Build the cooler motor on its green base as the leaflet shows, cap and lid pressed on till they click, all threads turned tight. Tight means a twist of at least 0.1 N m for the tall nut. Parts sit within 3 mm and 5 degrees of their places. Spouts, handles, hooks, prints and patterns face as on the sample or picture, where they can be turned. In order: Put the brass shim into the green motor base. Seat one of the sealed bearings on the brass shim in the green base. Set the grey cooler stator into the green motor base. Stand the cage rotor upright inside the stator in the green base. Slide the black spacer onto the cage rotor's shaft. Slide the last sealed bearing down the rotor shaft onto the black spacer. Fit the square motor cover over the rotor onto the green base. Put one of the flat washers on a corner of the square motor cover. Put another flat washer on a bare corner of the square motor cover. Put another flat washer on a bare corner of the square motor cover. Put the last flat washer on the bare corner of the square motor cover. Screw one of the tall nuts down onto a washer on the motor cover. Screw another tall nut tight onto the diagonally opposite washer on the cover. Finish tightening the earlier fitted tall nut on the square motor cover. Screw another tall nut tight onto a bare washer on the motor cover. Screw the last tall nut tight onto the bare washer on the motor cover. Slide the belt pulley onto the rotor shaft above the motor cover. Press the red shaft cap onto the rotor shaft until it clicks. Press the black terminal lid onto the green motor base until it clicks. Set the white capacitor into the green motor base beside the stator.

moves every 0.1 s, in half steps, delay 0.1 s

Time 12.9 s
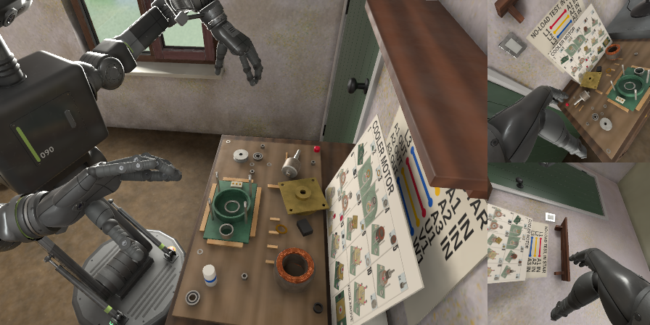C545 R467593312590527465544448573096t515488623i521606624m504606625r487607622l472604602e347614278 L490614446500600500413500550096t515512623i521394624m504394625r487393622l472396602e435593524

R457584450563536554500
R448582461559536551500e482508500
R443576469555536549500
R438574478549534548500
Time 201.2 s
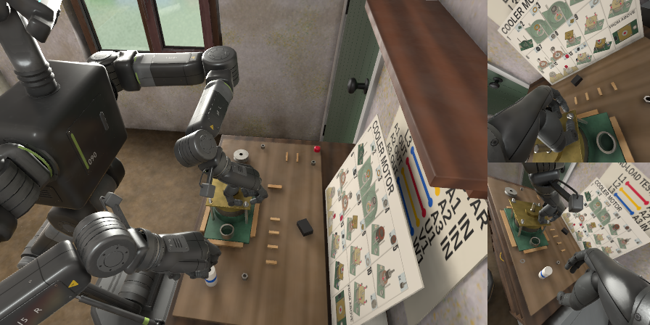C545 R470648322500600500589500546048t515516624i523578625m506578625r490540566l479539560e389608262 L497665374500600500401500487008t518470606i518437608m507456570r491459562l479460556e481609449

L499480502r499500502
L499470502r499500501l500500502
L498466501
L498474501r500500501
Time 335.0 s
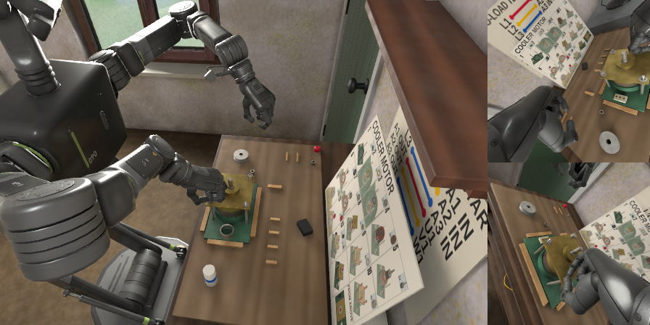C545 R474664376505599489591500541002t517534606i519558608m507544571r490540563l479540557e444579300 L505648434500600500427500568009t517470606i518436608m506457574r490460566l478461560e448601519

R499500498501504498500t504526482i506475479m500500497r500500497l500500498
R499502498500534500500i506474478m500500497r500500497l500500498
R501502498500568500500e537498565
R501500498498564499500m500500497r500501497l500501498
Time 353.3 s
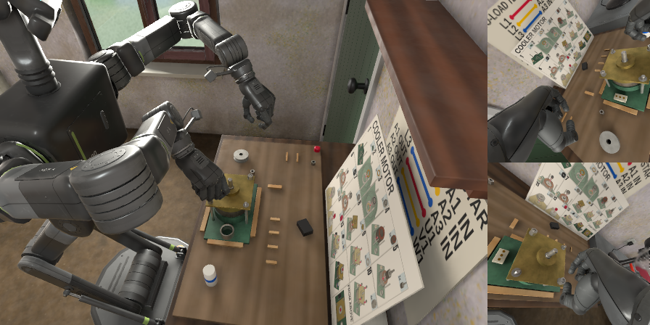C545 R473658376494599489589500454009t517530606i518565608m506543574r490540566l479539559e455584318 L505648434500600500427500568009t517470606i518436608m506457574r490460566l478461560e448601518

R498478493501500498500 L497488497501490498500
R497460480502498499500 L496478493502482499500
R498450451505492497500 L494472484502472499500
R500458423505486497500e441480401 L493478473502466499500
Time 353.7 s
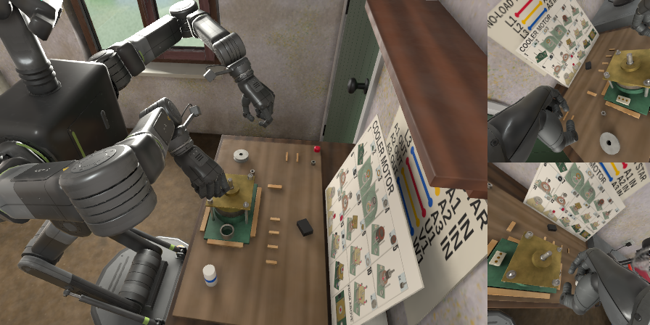C545 R474654374495599490589500454009t517530606i518565608m506543574r490540566l479539559e454582316 L505647434501600500423500564009t517470606i518436608m506457574r490460566l478461560e448600518

R502466402507484498500 L492488462503462497500
R501472396507482498500 L491498452505460497500
R502474394509482498500 L491508447504460499500
R503474397507482496500 L491510447504462499500e554474430
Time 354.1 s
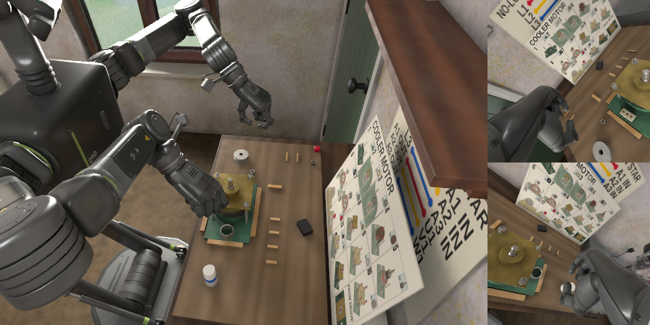C545 R474647355497600494594500465009t517530606i518565608m506543574r490540566l479539559e440581293 L504645426501600503408500540009t517470606i518436608m506457574r490460566l478461560e455596511

R503480397509482496500 L491512447504460499500e553472426
R499490404507484498500 L491510447502460499500e550470417
R499514431504488499500 L491510447502460499500e548482414
R499530462502494499500 L491508447504460499500e545484409
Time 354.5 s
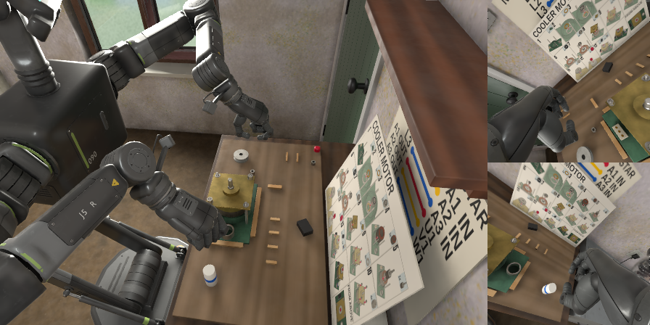C545 R475644335500600500597500476009t517530606i518565608m506543574r490540566l479539559e417589272 L502647416501600506401500514009t517470606i518436608m506457574r490460566l478461560e465591497

R500526487 L491510447504462499500e541486404
R501512498 L492512450504462499500
L492512450504462501500
L491514452504460501500
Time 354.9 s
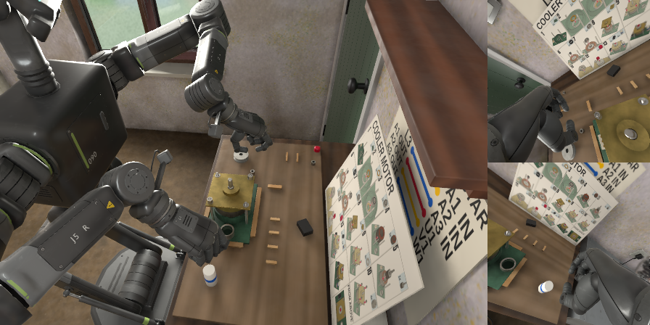C545 R475649332500600500598500478009t517530606i518565608m506543574r490540566l479539559e411594269 L501649406500600508400500490009t517470606i518436608m506457574r490460566l478461560e473588479

L493518460504462501500
L493524473502464501500
L496528486502468501500
L497528495502474501500e504502459
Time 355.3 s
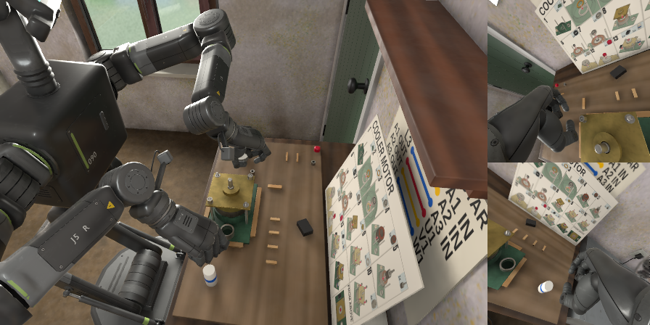C545 R475649332500600500598500478009t517530606i518565608m506543574r490540566l479539559e412594269 L500653398496599510406500465009t517470606i518436608m506457574r490460566l478461560e477590462

L500520500502484501500e498486472
R497498503 L498508499500492500500e496484484
L498502501500496500500e498492493
hold
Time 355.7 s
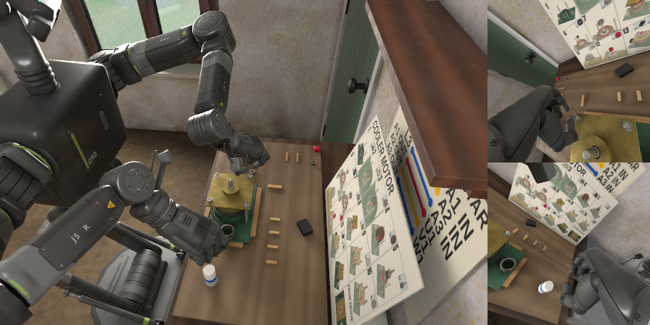C545 R475649332500600500598500478009t517530606i518565608m506543574r490540566l479539559e412594269 L499658397494599511412500452009t517470606i518436608m506457574r490460566l478461560e477589456

hold
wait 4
R499496504 L499500504
R498496506
hold
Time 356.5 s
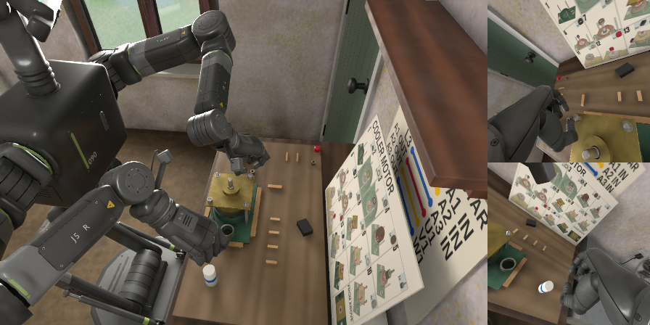C545 R475649332500600500598500478009t517530606i518565608m506543574r490540566l479539559e412594269 L499658397494599511412500452009t517470606i518436608m506457574r490460566l478461560e477589456

hold
hold
L498510501500502500500
L498522501500504500500
L498528501
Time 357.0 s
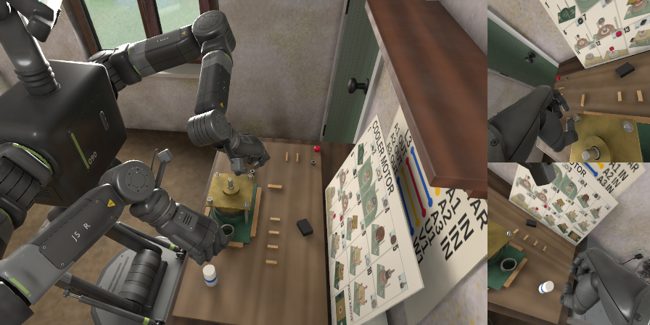C545 R475648333500600500598500478009t517530606i518565608m506543574r490540566l479539559e412594269 L500659397494599511412500452009t517470606i518436608m506457574r490460566l478461560e477589456

L499524504
L499516504
hold
L498498501
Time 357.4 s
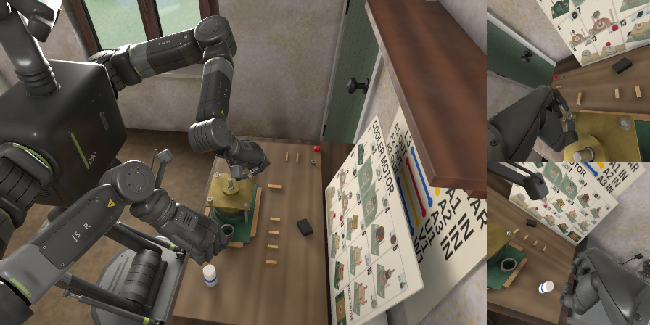C545 R475648333500600500597500478009t517530606i518565608m506543574r490540566l479539559e412594269 L499664397494599511411500454009t517470606i518436608m506457574r490460566l478461560e478592456

hold
hold
Lt500495500i500505500
hold
Li500505500
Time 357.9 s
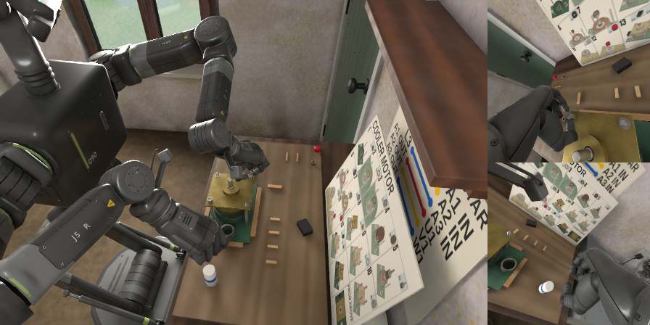C545 R475648333500600500598500478009t517530606i518565608m506543574r490540566l479539559e412594269 L499664397494599511411500454008t517470606i518436608m506457574r490460566l478461560e478592456

Lt500502500i501505500
Lt500503500i501505500
Lt501498498i501504498m500500499
Lt502486493i503513491m500500497r500500498l501499498
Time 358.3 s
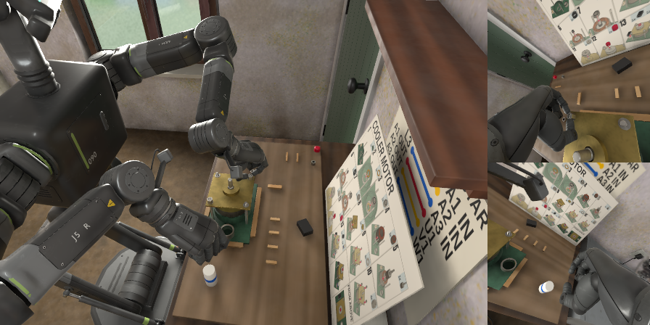C545 R475648333500600500597500478009t517530606i518565608m506543574r490540566l479539559e412594269 L500664397494599511411500453004t517469606i519443609m506457574r490460566l478461560e478592456

Lt503476486i504520484r500500497
Lt503475484i505522482m500500497l501500497
Lt503474483i506524481m500500497r500500497l500500497
Li506525480m500500497r500500497
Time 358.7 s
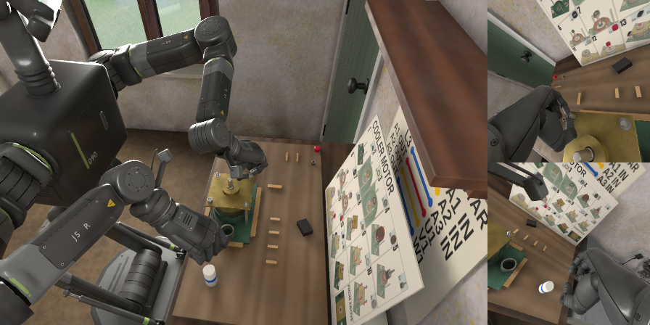C545 R475648333500600500598500478009t517530606i518565608m506543574r490540566l479539559e412594269 L499664397494599511411500453002t518466606i519443608m507457571r490460563l479461557e478592456

Lt503474482m500500497r500500497l500500498
L499500502500514500500m500500497r500500497l501499498
L499500502500534500500
L501500502498558499500m500500497r500499497l500499498e494490542
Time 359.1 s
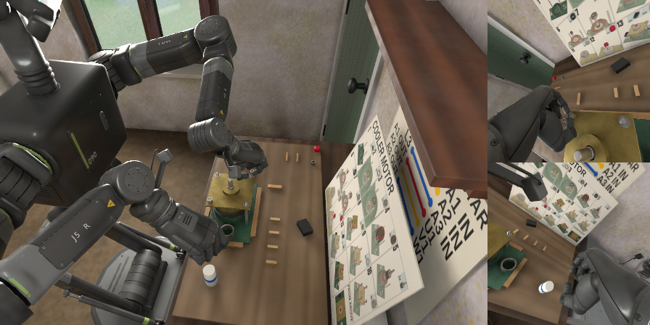C545 R475648333500600500598500478009t517530606i518565608m506543574r490540566l479539559e412594269 L499664397495599511410500456001t518466606i518442609m507457568r490460560l479460555e478592456

L502500501498576499500
L504500501500588500500m500500497l500500498
L502500499500592500500e485498581
L502502499500594500500m500499498r499499499l500499498
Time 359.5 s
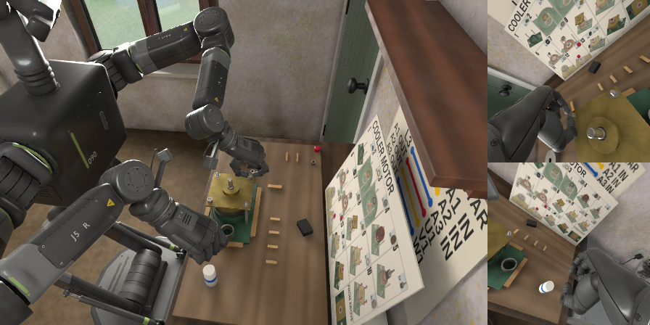C545 R475648333500600500598500478009t517530606i518565608m506543574r490540566l479539559e412594269 L500664397500599512400500501001t520465606i518442609m507457565r490459558l479459553e477591467

L501502498500594500500
L501502498499594502500e477508570
L499502498499594502500i507526478m500499500r500498499
L495502494499586502500
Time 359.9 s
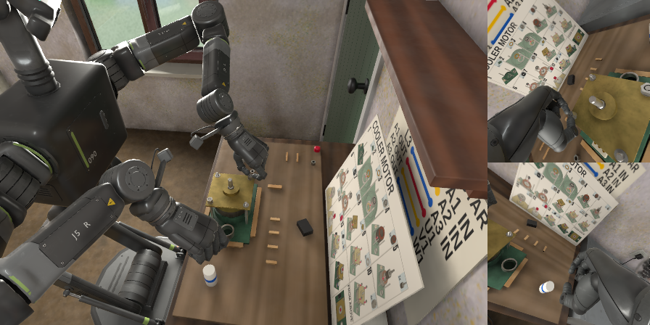C545 R475648333500600500598500478009t517530606i518565608m506543574r490540566l479539559e412594269 L501663397508599510425500566001t520465606i518442609m507456563r490458557l478458551e473591483

L493502494500574500500
L490500493498552499500t502478484e493496510
L488500492498528499500e498496501
Le501498496
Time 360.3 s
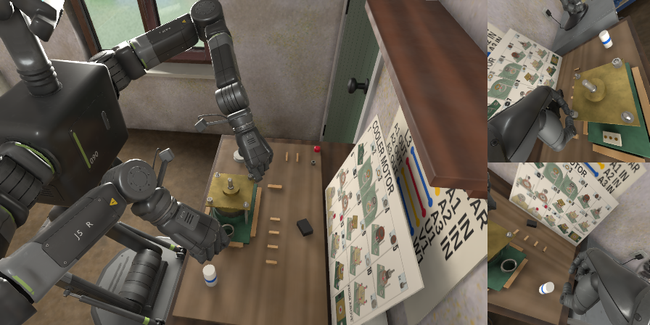C545 R476649333500600500598500478009t517530606i518565608m506543574r490540566l479539559e412594269 L503664397512599505459501591000t518463605i518444608m507455563r490457556l478458551e470592489

hold
hold
Lt501483489i505519485
Lt500494497i501507496
Lt500501500i500499500
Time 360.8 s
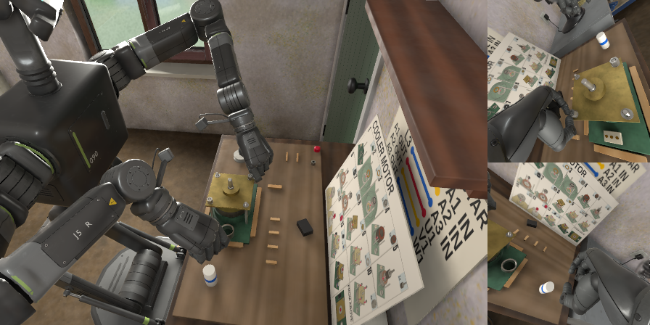C545 R476648333500600500597500478009t517530606i518565608m506543574r490540566l479539559e412594269 L503664397512599504461501592000t518463605i519444608m507455563r490457556l478458551e469591490

Lt500502500
L485500494501500502500t501502500i500498500
Lt501502500i500499499
Lt501505500i499495499m500501502r500501501l500501501
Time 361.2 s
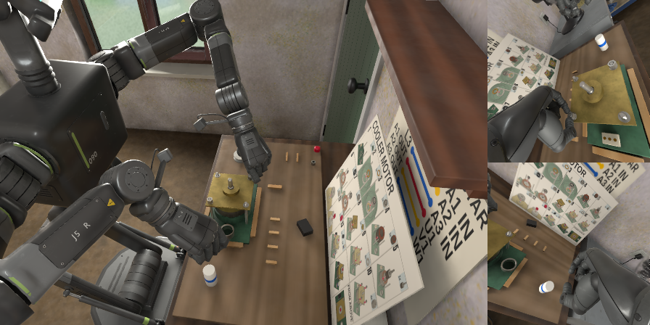C545 R475648333500600500597500478009t517530606i518565608m506543574r490540566l479539559e412594269 L502663396512599504462501592002t517465606i518441609m507455563r490457556l478458551e470591489

Lt500508501i499494498m500501505r500500503
Lm500502507r500502506l500501504
Lt500501501i500498500m500501507r500501504l500501504
Lt500498500m500500506r500502506l501501506
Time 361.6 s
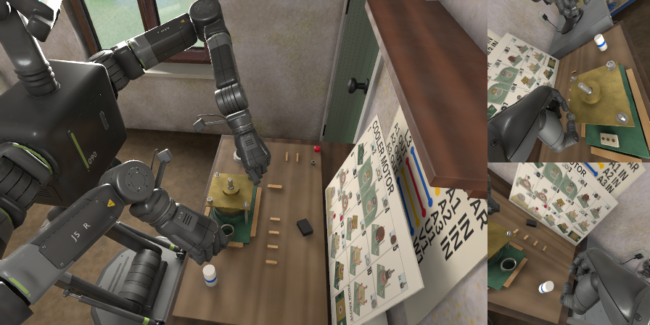C545 R475648333500600500597500478009t517530606i518565608m506543574r490540566l479539559e412594269 L501664396511599505461500592012t518473607i518435607m507457569r490458560l478460553e470591489

Li500501500r500501505l501501504
L498498501500496500500m500500503r500502503l501501504
L499498502500480500500r500500502l500500502
L499498502500466500500r500500501
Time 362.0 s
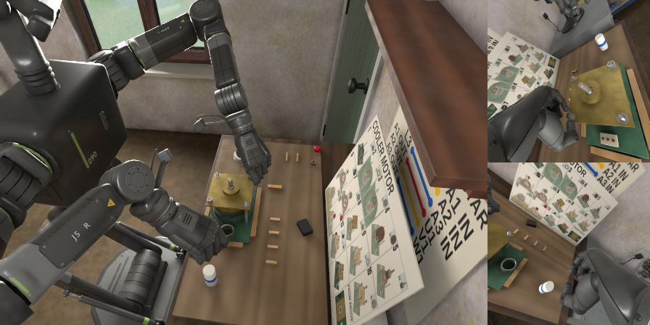C545 R475648333500600500598500478009t517530606i518565608m506543574r490540566l479539559e412594269 L501664396511599505459500591009t518470606i518436608m507457574r490460565l479461559e470591489

L499498502500472500500
L498498501
hold
hold
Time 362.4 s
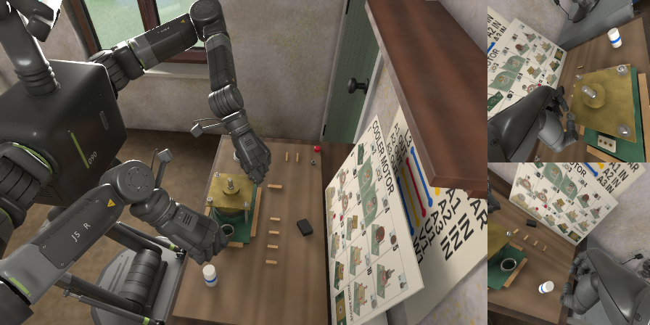C545 R475648333500600500598500478009t517530606i518565608m506543574r490540566l479539559e412594269 L501664396510599507446500584009t518470606i518436608m507457574r490460566l478461559e470591488

hold
Lt500495500i501505500
hold
Li501505500
Lt499500500i500505500
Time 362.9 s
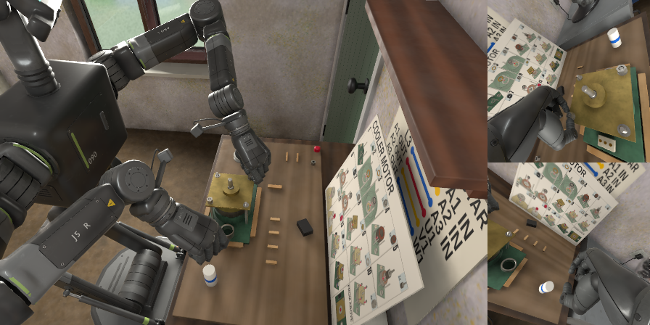C545 R475648333500600500598500478009t517530606i518565608m506543574r490540566l479539559e412594269 L501664396510599507446499584003t518467607i518440608m507457574r490460566l478461559e470591487

Lt500498498i500504498
Lt501487492i502513491m500500497r500500498l501500498
Lt503478485i505521484r500500497
Lt504476484i506522483m500500497l501500497
Lt504474483i506524482m500500497r500500497
Li506525482m500500497r500500497l500500498
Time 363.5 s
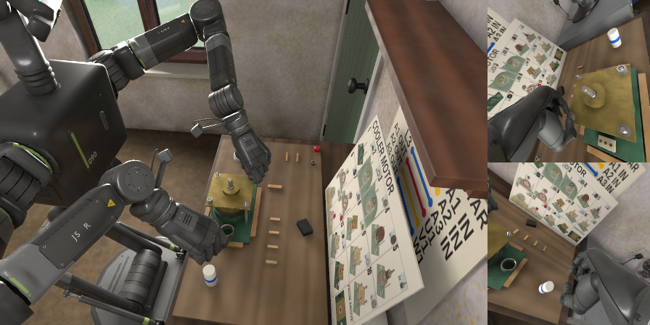C545 R475648333500600500597500478009t517530606i518565608m506543574r490540566l479539559e412594269 L501664396510599507446499584002t518466606i518441608m507457571r490460564l479461557e470591487

Li506525481m500500497l500500498
Lm500500497r500500497l500499498
L499500502500508500500
L498500501500528500500t504475482i506525480m500500497r500499497l500499498
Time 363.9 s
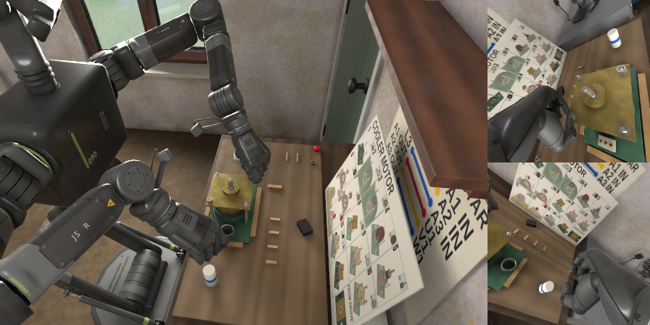C545 R475648333500600500598500478009t517530606i518565608m506543574r490540566l479539559e412594269 L501664396510599507446500584001t518465606i518441608m507457568r490460560l479460555e470591488

L498500499500544500500
L498500499498550499500
L496500499498540499500m500499498r500499498l500499498
hold
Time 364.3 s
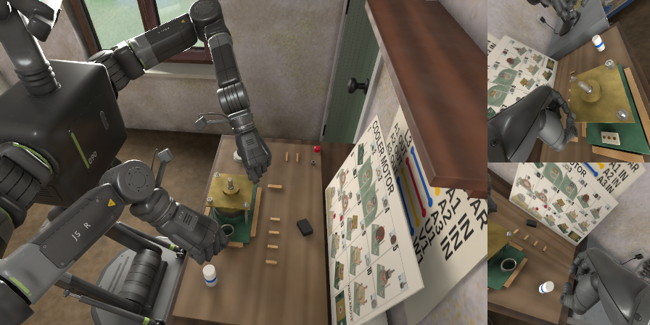C545 R475648333500600500598500478009t517530606i518565608m506543574r490540566l479539559e412594269 L501664396511599505465499594000t520464606i518441608m507457565r490459558l479459553e470592489

hold
Lt500476483m500499499r499499499
hold
L494500498500506500500
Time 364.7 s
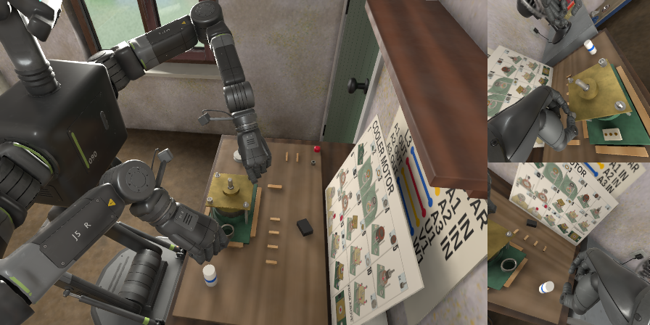C545 R475648333500600500598500478009t517530606i518565608m506543574r490540566l479539559e412594269 L501664396512599503477500597001t521464606i518441608m507455563r490458556l478458551e470594490

L495500496500528500500e505530506
L495500496500548500500
L495500496500542500500
hold
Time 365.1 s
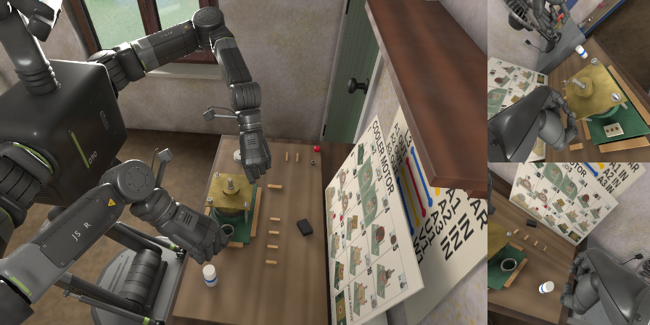C545 R475648333500600500598500478009t517530606i518565608m506543574r490540566l479539559e412594269 L502664396512599500497500600001t522464606i518441609m507455563r490458556l478458551e470598491

L492500498t498476483i506526479r500499500
hold
L492500498500502500500
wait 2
Lt499487492i503515490
Lt501500500i500501500
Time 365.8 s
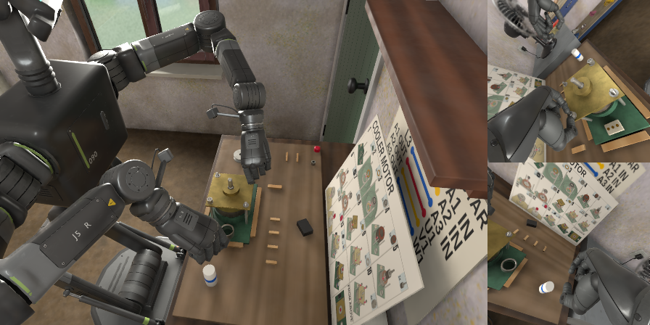C545 R475648333500600500598500478009t517530606i518565608m506543574r490540566l479539559e412594269 L502664396512599499502501600001t520464606i518441609m507455563r490457556l478458551e471600491

Lt501501500i500499500
Lt501502500i499498500
Lt501502500i500497500
Lt500503500i499497499
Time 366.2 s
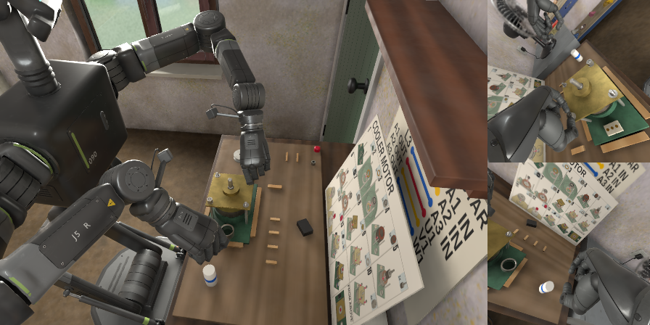C545 R475648333500600500597500478009t517530606i518565608m506543574r490540566l479539559e412594269 L501664395512599499502500600005t521467606i518439609m507455563r490457556l478458551e471600491

Lt499505500i500496499m500501504r500502503l500501503
Lt498504500m500501506r500502506
Lt498501500i500499500r500502506l501502506
Lt498499500m499500506r500500502l500501503
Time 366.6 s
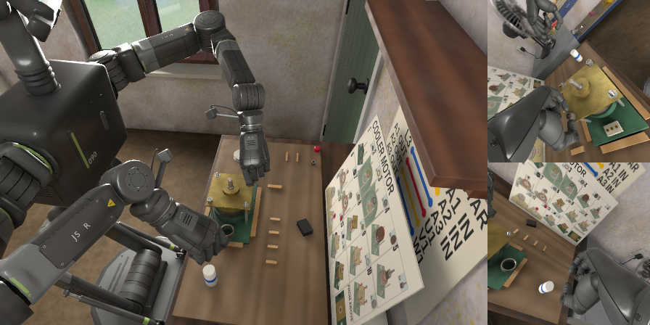C545 R475648333500600500597500478009t517530606i518565608m506543574r490540566l479539559e412594269 L501664395512599500502500600011t519471606i518435608m507456567r490459560l478459554e471601490

L498492501m499500506r500500502l500500503
L498480501r500500502l500500502
L498470501m500500502
L499468504m500500501r500500502
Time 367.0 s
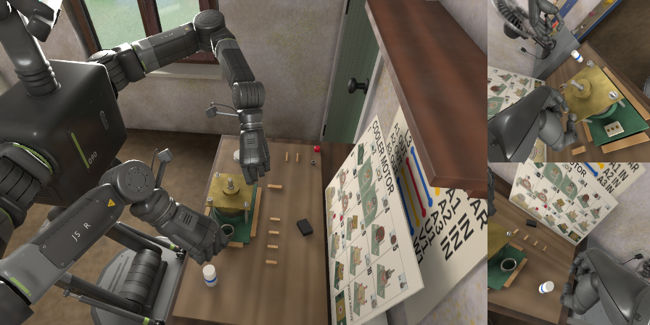C545 R475648333500600500598500478009t517530606i518565608m506543574r490540566l479539559e412594269 L501662395512599499502500600009t518470606i518436608m506456573r490459563l478460558e471600491

L499474504r500500502l501500501
Lr500500502
hold
Ll500501501
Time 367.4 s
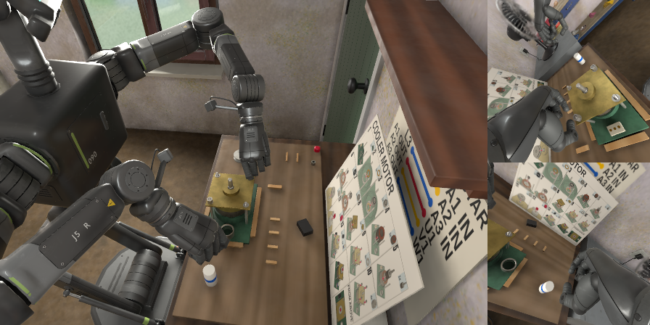C545 R475648333500600500598500478009t517530606i518565608m506543574r490540566l479539559e412594269 L501658396512599500502500600009t518470606i518436608m506457574r490460566l479460559e470598491

hold
R498498501500498500500 L498496501500498500500t500501500
R498498501500490500500 L498486501500490500500
R498496501500482500500 L499472504500482500500
R498496501500472500500 L499468510500470500500
R498496499500466500500 L497474516500462500500
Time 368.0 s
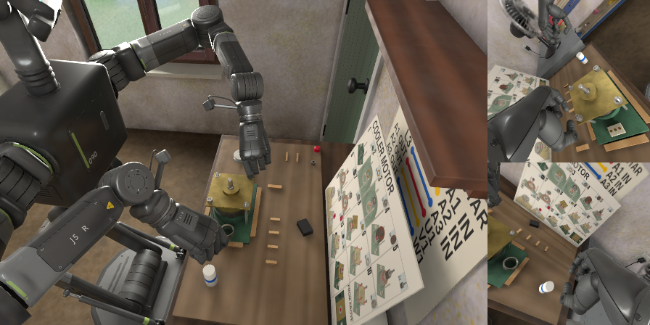C545 R475648333500600500599500484009t517530606i518565608m506543574r490540566l479539559e410595268 L501656396512599500496500600010t518471606i518436608m506457574r490460566l478461560e470596492

R498496499501462498500 L498490527500458500500
R499496502501460498500 L498508535501458498500
R499496502500460500500e473508492 L500530544500458500500e483488524
R499496502500460500500 L500542548500458500500
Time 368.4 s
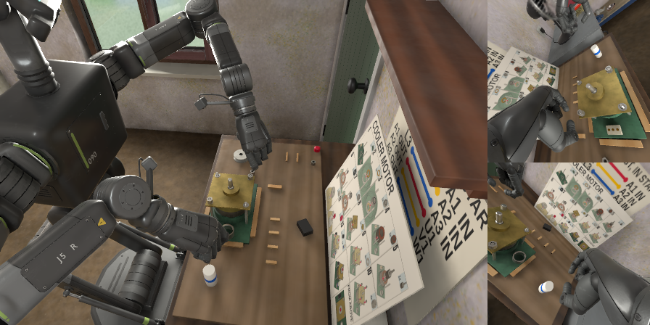C545 R475648333500600500600500509009t517530606i518565608m506543574r490540566l479539559e405598266 L501654400512599504469500595010t518471606i518436608m506457574r490460566l478461560e466591495

R499496502500460500500 L500548550500458500500
R498498501500460500500 L499550552500458500500
R498500501500468500500 L500550550500458500500
R498504501500476500500 L502552551500458500500
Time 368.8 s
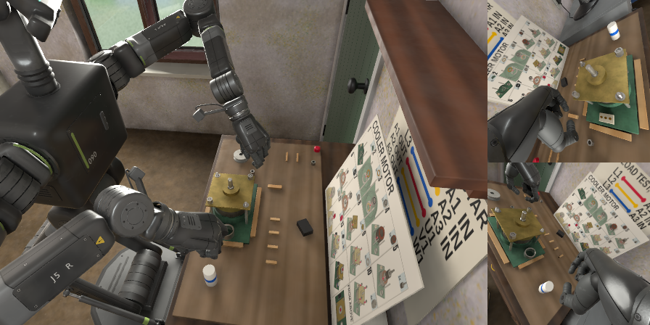C545 R475648333500600500593500536009t517530606i518565608m506543574r490540566l479539559e401599264 L501663410510599507444500583010t518471606i518436608m506457574r490460566l478461560e463592500

L502552551500458500500
R500500500500496500500 L499550546500460500500
L499546531500464500500e504526499
L500540515501470498500
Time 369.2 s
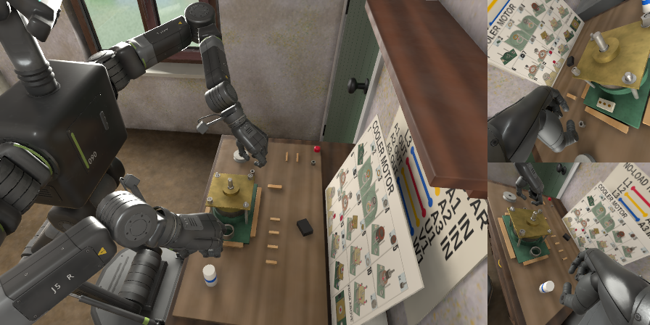C545 R475648333500600500589500546009t517530606i518565608m506543574r490540566l479539559e400600264 L502672419508599509425500566010t518471606i518436608m506457574r490460566l478461560e462600504

L501526504501482498500
L499514502502490501500
hold
L498500501
